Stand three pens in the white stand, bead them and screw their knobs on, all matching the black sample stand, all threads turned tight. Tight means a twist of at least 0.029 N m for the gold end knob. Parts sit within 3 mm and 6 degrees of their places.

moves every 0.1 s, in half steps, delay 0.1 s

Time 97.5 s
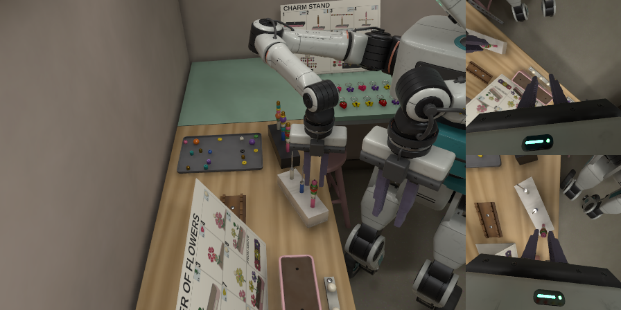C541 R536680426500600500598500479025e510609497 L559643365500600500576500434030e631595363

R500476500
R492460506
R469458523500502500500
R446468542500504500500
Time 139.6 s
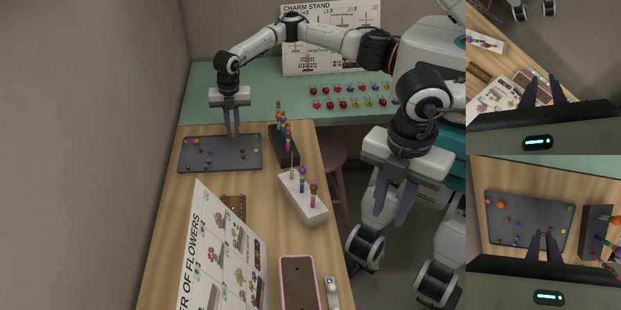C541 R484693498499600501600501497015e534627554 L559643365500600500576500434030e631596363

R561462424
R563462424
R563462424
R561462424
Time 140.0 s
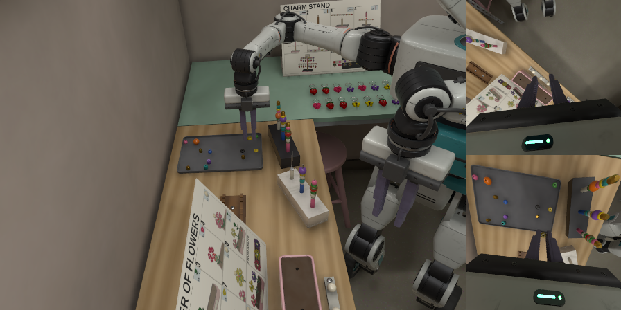C541 R498684481499600500600501497015e528625548 L559643365500600500576500434030e631595363

R561462424
R561462424
R561464424e462474437
R563468422e463468431
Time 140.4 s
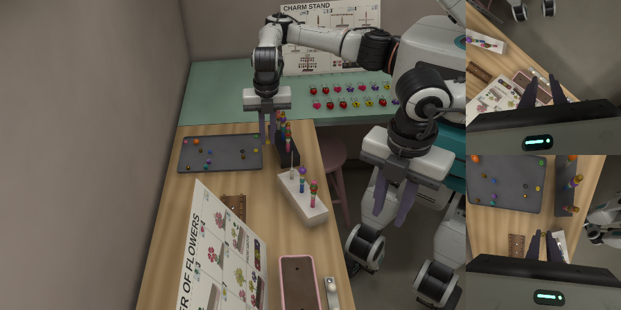C541 R510677467500600500600500497015e522623540 L559643365500600500576500434030e631595363

R563474422e467464427
R563482422e469472419
R555488432e477476427
R542496450
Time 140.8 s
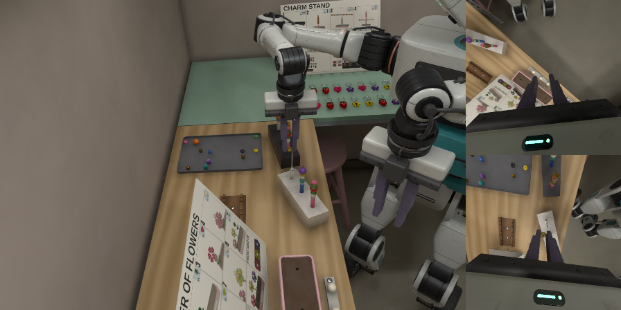C541 R526671448500600501600500497015e513614519 L559643365500600500576500434030e631596363

R523500471
R508502488
R502500498
hold
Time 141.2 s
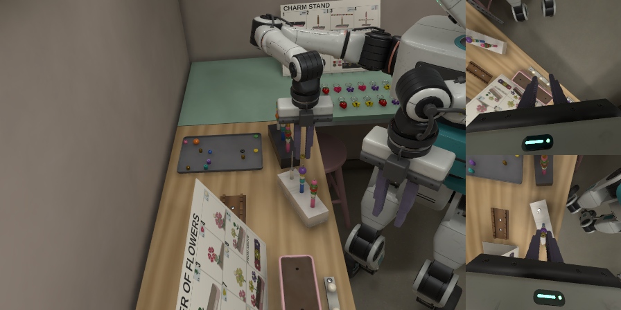C541 R530670442500600500600500497015e512613514 L558643365500600500575500434030e631596363

hold
hold
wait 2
R500512496
R500522492
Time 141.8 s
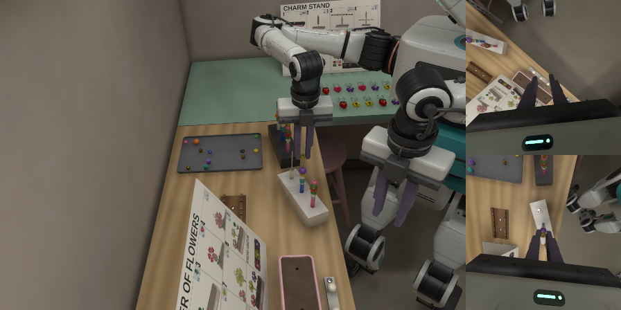C541 R530670442500600500600500497015e512613514 L559643365500600500575500434030e631596363

R500524492
R500520496
R500518500
R500518500
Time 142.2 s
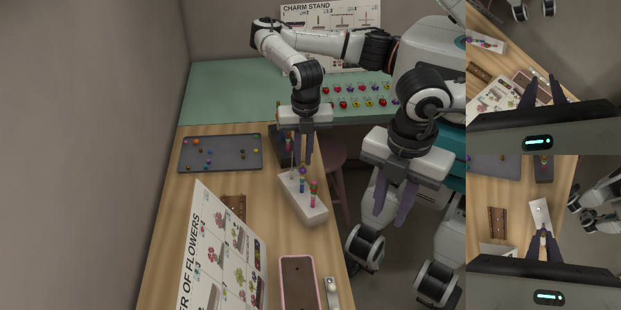C541 R530676441500600500600500497015e511615513 L559643365500600500576500434030e631596363

R500518500
R498516500
hold
R500502500
